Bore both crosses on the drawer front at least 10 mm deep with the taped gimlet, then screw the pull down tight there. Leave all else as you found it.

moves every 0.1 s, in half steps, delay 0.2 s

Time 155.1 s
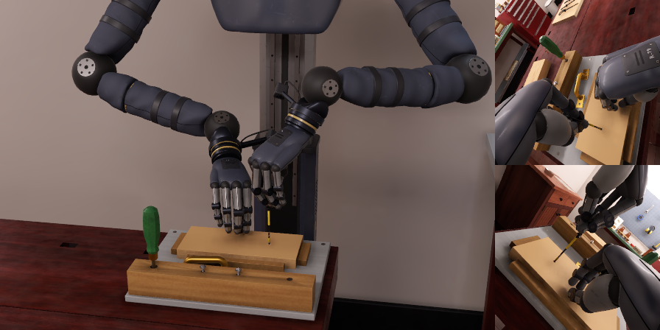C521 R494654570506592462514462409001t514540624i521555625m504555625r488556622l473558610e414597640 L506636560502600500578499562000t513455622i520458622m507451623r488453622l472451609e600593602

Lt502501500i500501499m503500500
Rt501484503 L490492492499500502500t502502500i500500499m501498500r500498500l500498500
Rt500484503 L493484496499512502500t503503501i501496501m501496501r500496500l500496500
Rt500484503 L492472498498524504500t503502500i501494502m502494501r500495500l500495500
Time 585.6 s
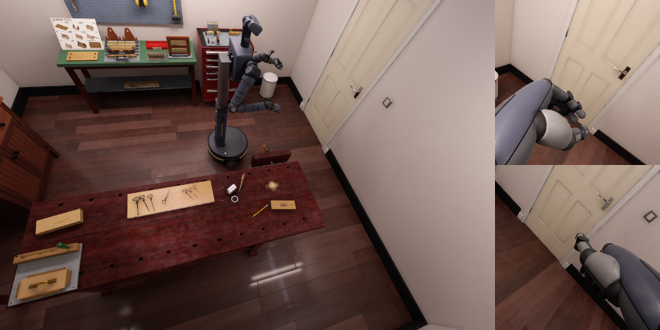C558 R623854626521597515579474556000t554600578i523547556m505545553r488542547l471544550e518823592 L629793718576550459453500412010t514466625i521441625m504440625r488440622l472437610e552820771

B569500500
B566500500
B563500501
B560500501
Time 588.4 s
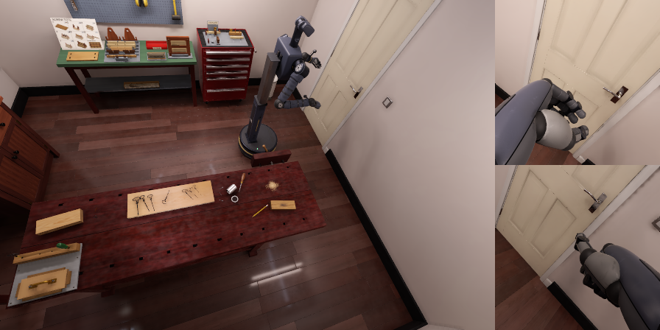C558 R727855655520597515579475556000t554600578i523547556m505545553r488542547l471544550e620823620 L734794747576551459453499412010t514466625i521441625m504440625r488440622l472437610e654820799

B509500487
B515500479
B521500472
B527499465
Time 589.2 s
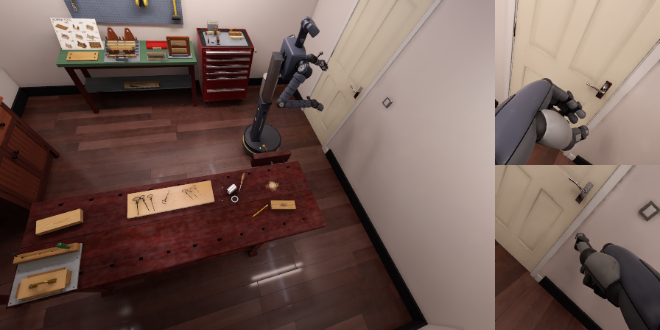C558 R734854646523597513585474546000t554600578i523547556m505545553r488542547l471544550e625823624 L750793737571550451443500418010t514466625i521441625m504440625r488440622l472437610e680820798

B549497439
B553497434
R501502497 B556496430
B558496426
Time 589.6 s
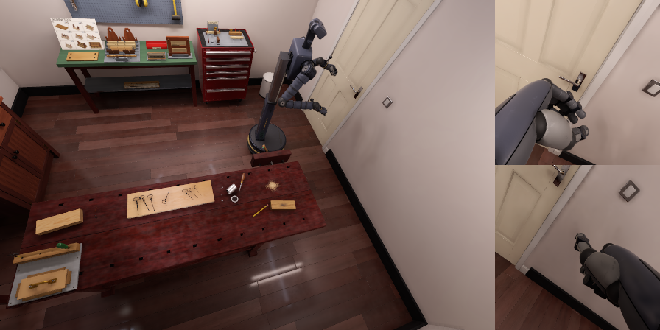C558 R741854632524597509591474531000t554600578i523547556m505545553r488542547l471544550e631823628 L772793718562550440430500428010t514466625i521441625m504440625r488440622l472437610e713820790

B560496423
B563495421
L501500497 B565495418
B566495418
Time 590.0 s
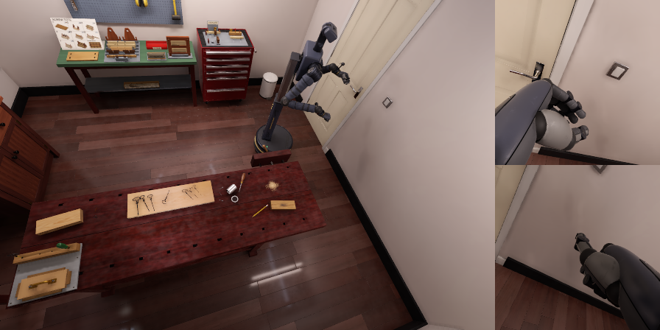C558 R747854611526597503596474510000t554600578i523547556m505545553r488542547l471544550e639823632 L797793689547550427416500446010t514466625i521441625m504440625r488440622l472437610e755820772

B566495418
B566494416
L496498498 B566494416
B566494418
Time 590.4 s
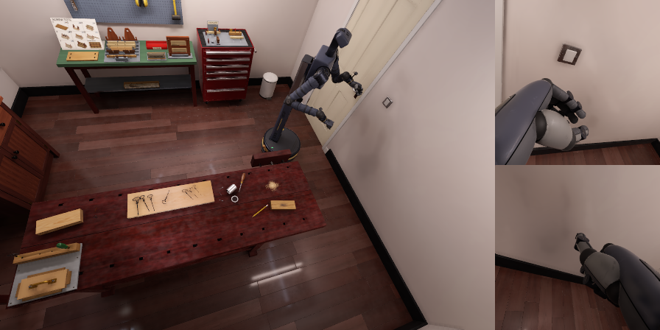C558 R749854587526597497596474486000t554600578i523547556m505545553r488542547l471544550e649823635 L817794650527550418405500468010t514466625i521441625m504440625r488440622l472437610e797820741

B565495421
B563495422
B561495423
B559495426
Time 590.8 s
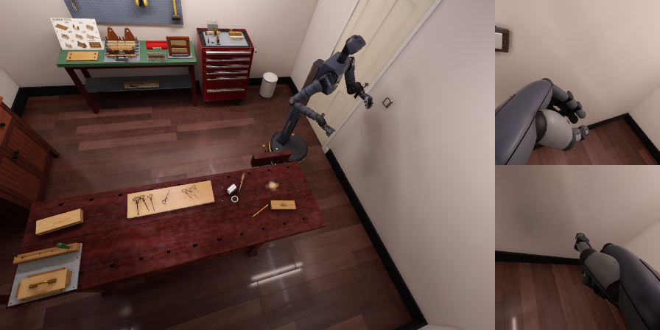C558 R744854563524597490589474462000t554600578i523547556m505545553r488542547l471544550e659823634 L825793606506550414400500493010t514466625i521441625m504440625r488440622l472437610e829820699

B556495431
B553496435
B549496440
B545497445
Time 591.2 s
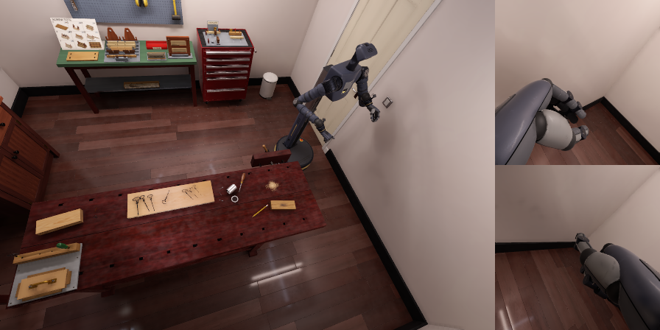C558 R735854543521597485578474443000t554600578i523547556m505545553r488542547l471544550e668823632 L824793566486550415401500516010t514466625i521441625m504440625r488440622l472437610e849820656

B541497450
R499498503 L498498504 B537497456
B532498462
B527498471
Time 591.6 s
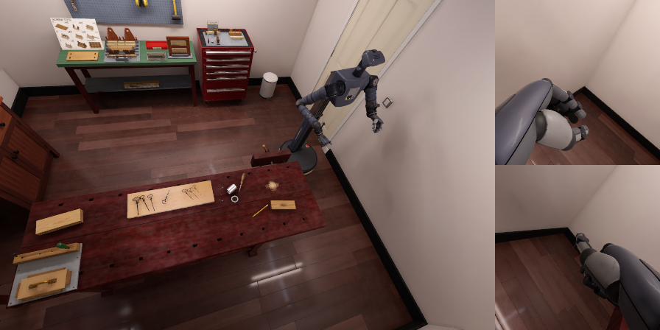C558 R724854529518597482567474430000t554600578i523547556m505545553r488542547l471544550e675823629 L816794536471550419406500534010t514466625i521441625m504440625r488440622l472437610e857820620

B521498477
L501498504 B516499483
R502498503 L502498506 B511499490
B506499495
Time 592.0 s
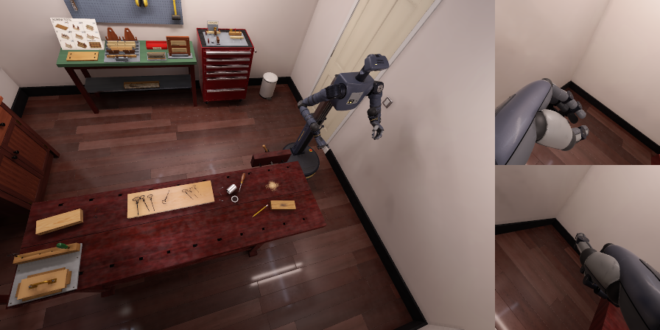C558 R717854522516597480558474423000t554600578i523547556m505545553r488542547l471544550e679823626 L808794518462550422410500544010t514466625i521441625m504440625r488440622l472437610e858820598

B503499498
B504499498
R498500501 B509499498
B514499500
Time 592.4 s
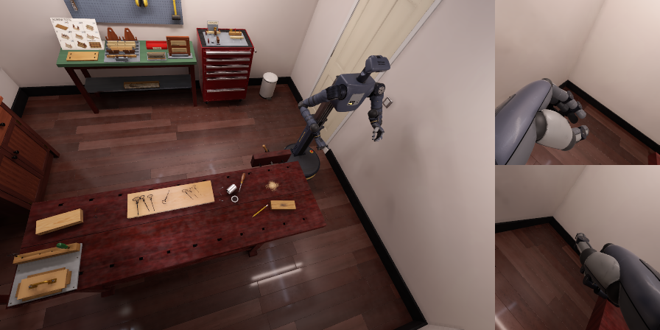C558 R716854519516597479557474422000t554600578i523547556m505545553r488542547l471544550e680823624 L808793515461550423411500545010t514466625i521441625m504440625r488440622l472437610e859820593

B520499503
B525499505
B529499508
B533500511
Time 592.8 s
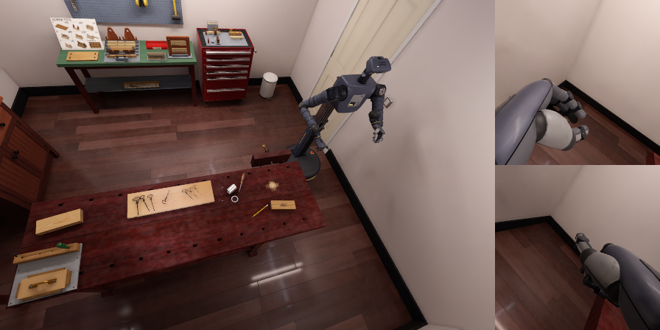C558 R715854515515597479556474421000t554600578i523547556m505545553r488542547l471544550e681823620 L807793509459550423412500547010t514466625i521441625m504440625r488440622l472437610e860820586

B538500512
B543501511
B547501511
B551501509
